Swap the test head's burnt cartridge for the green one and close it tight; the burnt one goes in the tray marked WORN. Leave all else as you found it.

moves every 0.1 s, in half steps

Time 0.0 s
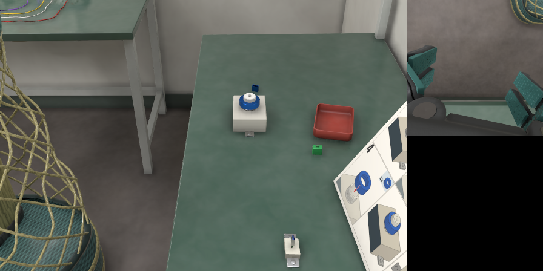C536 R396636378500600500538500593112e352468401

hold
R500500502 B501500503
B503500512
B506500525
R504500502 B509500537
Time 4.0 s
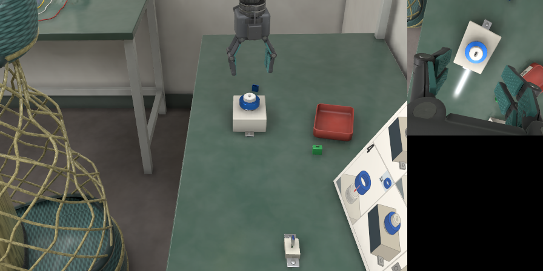C536 R524649521499600499600501506080e474481530

hold
hold
hold
R501516503501500498490
R501536503
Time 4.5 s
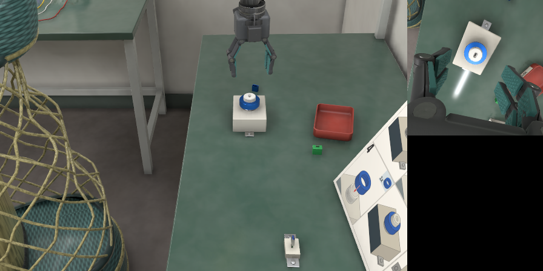C536 R525650521500600500600500506080e474482530

R501556503
R501566506
R498566506
R499558504
R499550502
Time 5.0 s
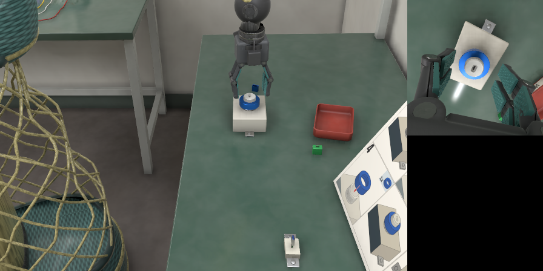C536 R525666522500600500600500506070e483495529

R500540500
R500530500
R499522502
hold
hold
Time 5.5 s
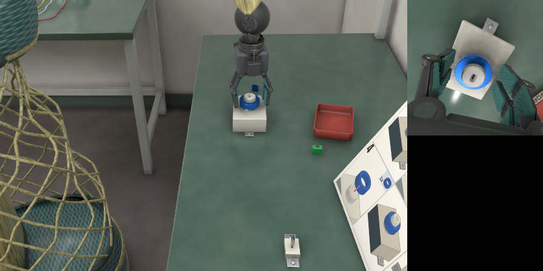C536 R525674522500600500600500506070e487501528

R497500501500500500473
hold
R500500500
hold
hold
hold
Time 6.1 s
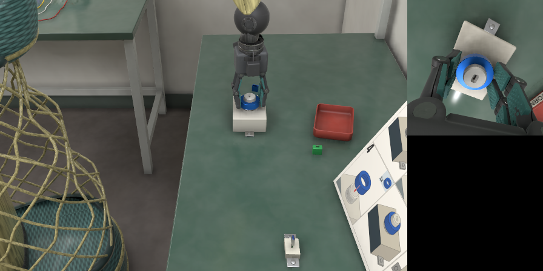C536 R524674522500600500600500506054e487502528

hold
hold
R503500499500456500500
R503500499500410500500
R503500499500392500500e511496447
R503500499500392500500
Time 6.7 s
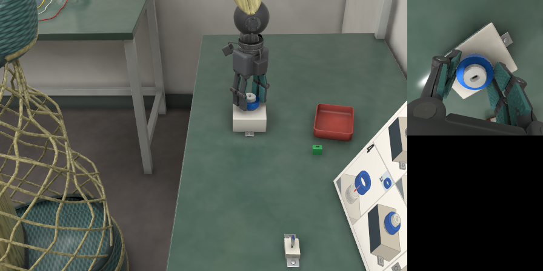C536 R524674522500600500578500563054e488501522

R503500499502392501500
R503500499502392501500
R503500499500392500500
R504500498500390500500
R504500498500392500500
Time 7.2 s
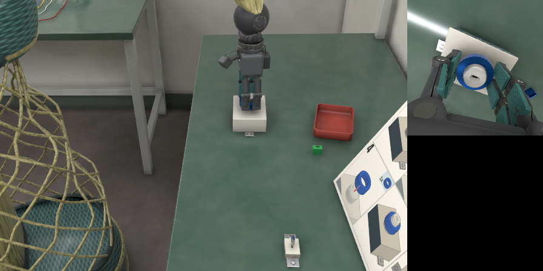C536 R524674522500600500487500599054e490501510

R504500498500392500500
R504500498500394500500
R504500498500392500500
R504500498500392500500
R504500498500394500500
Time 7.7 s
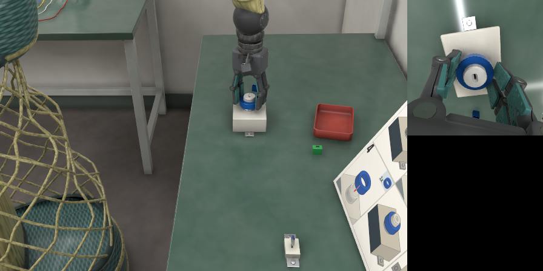C536 R524674522500600500414500550054e491502498

R506500499500394500500
R506500499500392500500e506522420
R506500499499390502500
R504500498499392502500
R504500501501394503500
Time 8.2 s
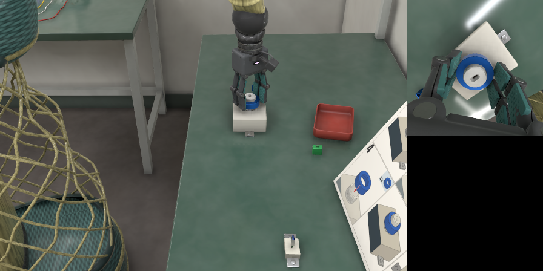C536 R524674522501600500411501454054e493507480

R504500501499392502500
R504500498499392502500
R504500501499392502500e499534437
R503500499499394502500
R503500499499400502500
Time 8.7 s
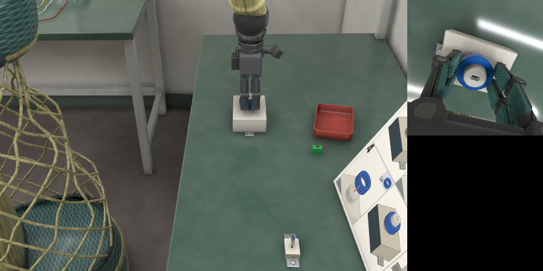C536 R524674522500600501501501400054e492515464

R503500499498438499500e498514474
R503500499498478499500
hold
hold
R500500500500500500500
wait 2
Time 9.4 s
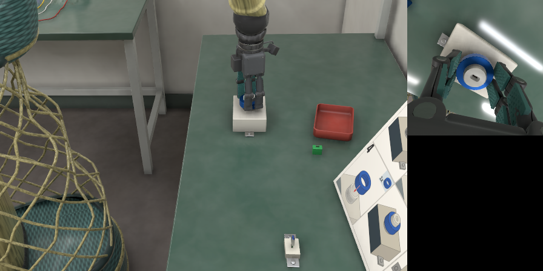C536 R524674522500600501520501402054e492517460

hold
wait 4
R500500500500500500511
R503500499500502500500
R503500499498510499500
R502500501498530499500
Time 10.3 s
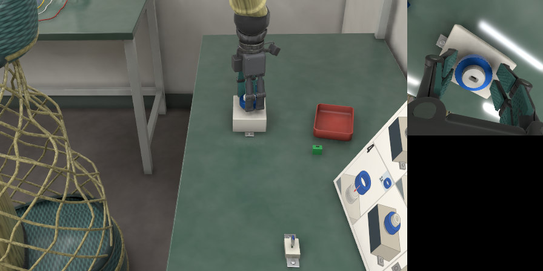C536 R524674522500600500516500401065e492517461

R499498502500554500500
R499498502500580500500e501484527
R500498500500596500500
R500500500500606500500
R499500502500608500500e502472554
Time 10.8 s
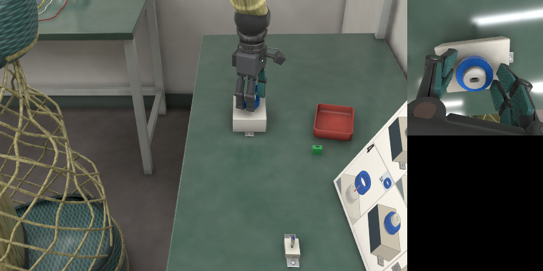C536 R525674522500600501443500418065e493512470

R499498502498608499500
R498498499498610499500
R497500501500608500500e498476564
R499500502500610500500
R500498500500608500500
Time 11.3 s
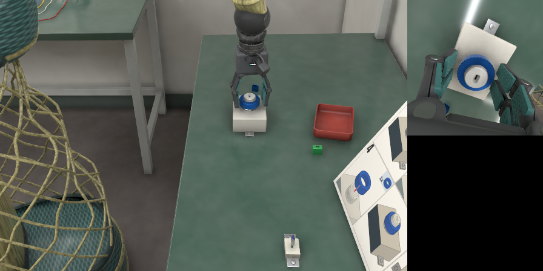C536 R524674522500600500400500508065e492505488

R500498500500608500500
R497498501500610500500
R499500502498608499500
R499500502498608499500
R499500502500608500500
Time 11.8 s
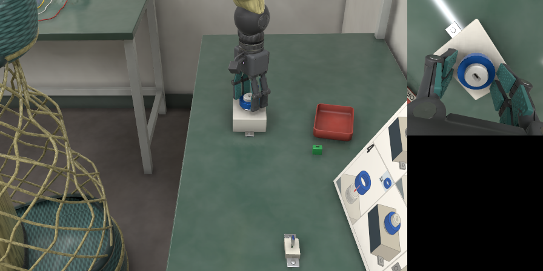C536 R524674522500600500457500590065e491501505

R500498500500608500500
R498498499500608500500
R499500502500608500500e494498534
R499500502500608500500
R499500502500608500500
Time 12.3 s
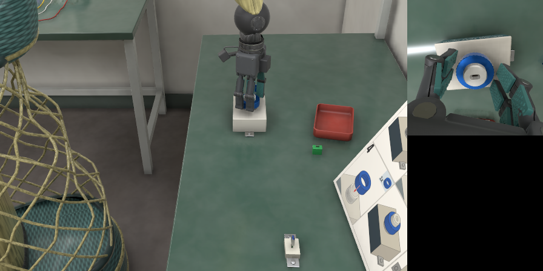C536 R525674522500600500546500589065e489500515

R500500500500610500500
R499500502500610500500
R499498502500602500500
R499498502500566500500
R500500500500524500500
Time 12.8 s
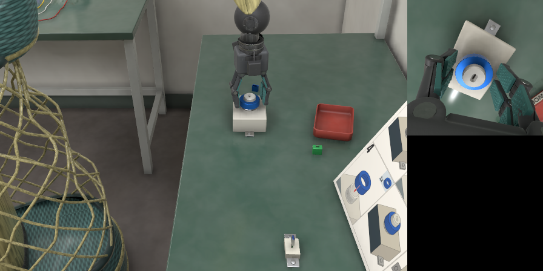C536 R524674522500600500599500510065e487501526

R500500500500504500500
R500500500500500500478
hold
hold
hold
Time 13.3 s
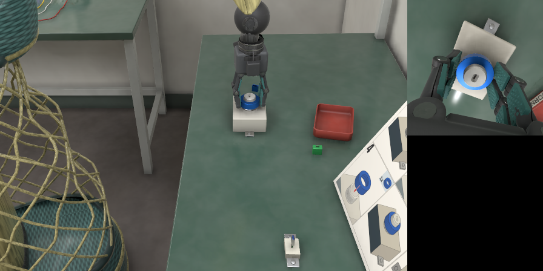C536 R524674522500600500600500505053e487501526

R502500501500494500500
R502500501500458500500
R502500501501416498500
R500500500501396498500
R501500498500392500500
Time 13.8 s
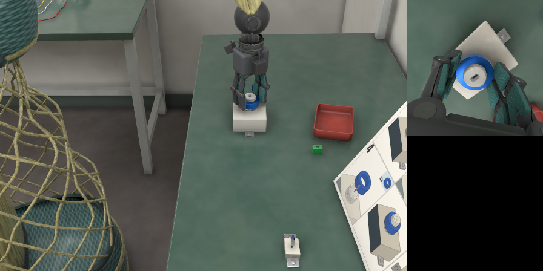C536 R524674522500600500585500553053e488501521

R503500499500392500500
R502500501501392498500
R503500499500392500500
R503500499500394500500e508502448
R503500499500394500500
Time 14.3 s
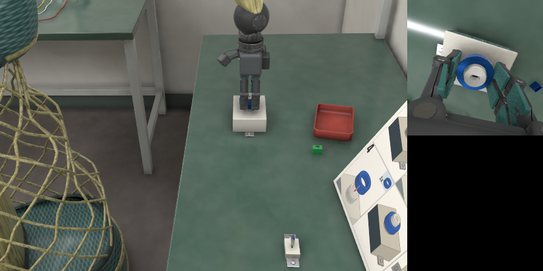C536 R524674522500600500499500600053e490501510

R503500499500392500500
R503500499500394500500
R503500499500392500500
R503500499502394501500
R503500499502394501500
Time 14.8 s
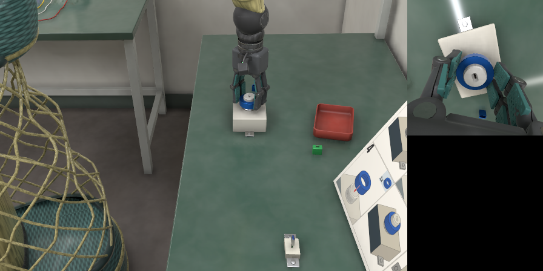C536 R524673522500600500415500552053e492502496

R503500499500394500500
R503500499500394500500
R503500499501394503500
R503500499499394502500e503532416
R503500499499394502500
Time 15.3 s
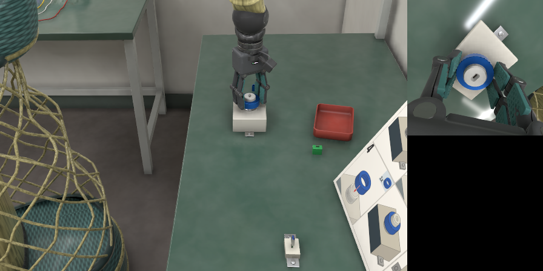C536 R524673522501600500411500455053e493508478

R503500499501394503500
R503500499501392503500
R503500499499394502500
R502500501499394502500e498528456
R502500501497398501500
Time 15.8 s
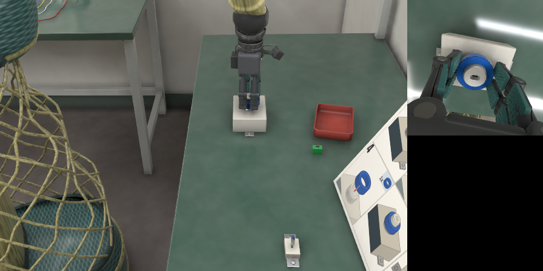C536 R524673522500600501490501400053e492515463

R503500499498434499500e498516477
R503500499498476499500
hold
hold
R500500500500500500500
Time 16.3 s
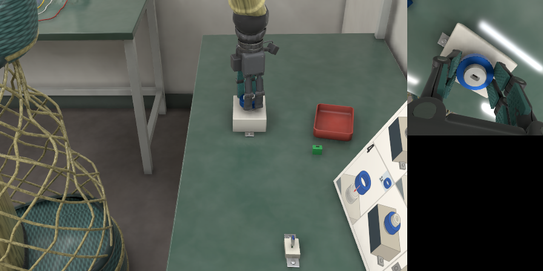C536 R524673522500600501520501402053e492518459

hold
hold
hold
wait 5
R500500500500504500512
R503500499498512499500
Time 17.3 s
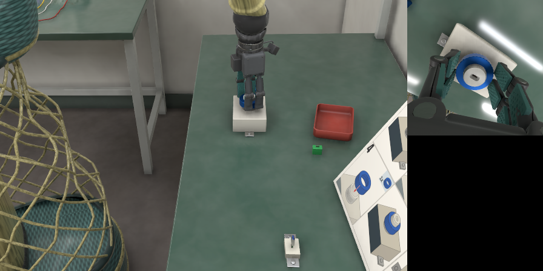C536 R524673522500600501519501402058e492518459

R502500501498532499500
R499498502500554500500
R499498502500580500500e502486523
R499500502500596500500
R499500502500604500500
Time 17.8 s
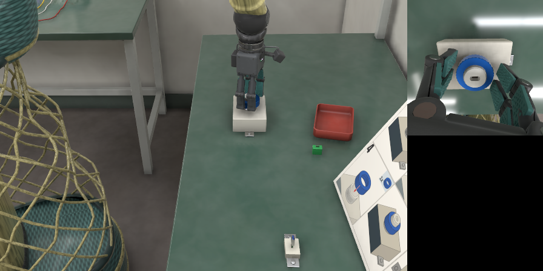C536 R524673522500600500452500412065e492514466

R500500500500608500500
R499498502501610498500
R499498502501610498500e499472562
R499498502500610500500
R498500499499610502500
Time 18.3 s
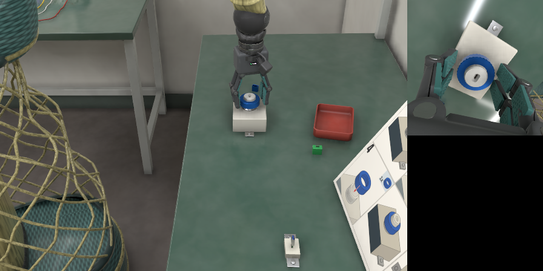C536 R524673522500600501400500497065e492506482

R500500500500610500500
R499498502500608500500
R499498502500608500500
R500498500498608499500
R500500500498608499500
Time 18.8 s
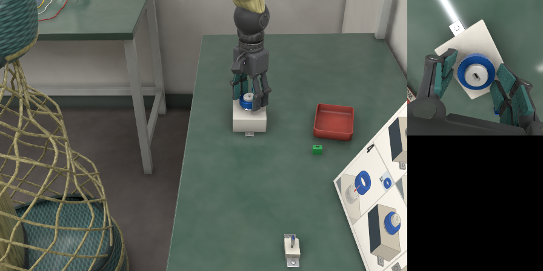C536 R524673522500600500447500585065e491501500

R499500502500610500500
R497500501500608500500
R498498499500608500500
R499498502500606500500
R499500502500608500500e495500533
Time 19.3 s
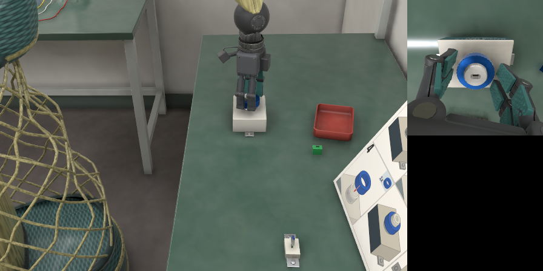C536 R524673522500600500546500589065e489500514

R499500502500608500500
R500500500500610500500
R502500501500610500500
R499500502500604500500
R499498502500568500500
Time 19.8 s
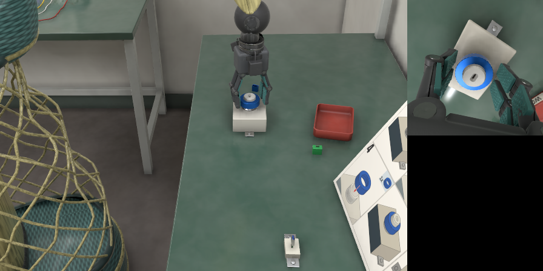C536 R524673522500600500600500509065e487501524

hold
R501500498500502500500
R500500500500498500478
hold
hold
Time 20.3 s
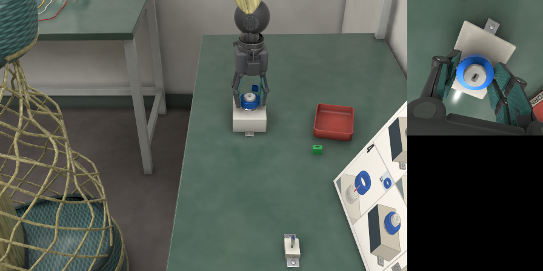C536 R524673522499600500600501505054e487501525

hold
R502498501501496498500
R502498501501460498500
R502498501501418498500
R502498501501396498500
